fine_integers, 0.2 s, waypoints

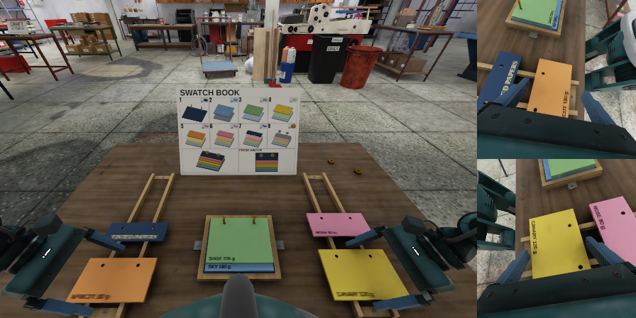R 273 -279 28, -1 67 -74, 100 0 0, 110. L 254 274 57, -3 -67 -74, -100 3 1, 102. Base. Head 0 39. Camera 115 0 477, 77 0 -64, 0 -100 0
27298,-27853,2782,-17910,-17961,-6825,11000,25439,27383,5659,17604,-18057,6742,10200,0,0,0,8,6888

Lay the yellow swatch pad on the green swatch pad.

27297,-27852,2883,-17918,-17958,-6828,8800,25442,27384,5660,17605,-18058,6743,10200,-11,6,0,6,6889
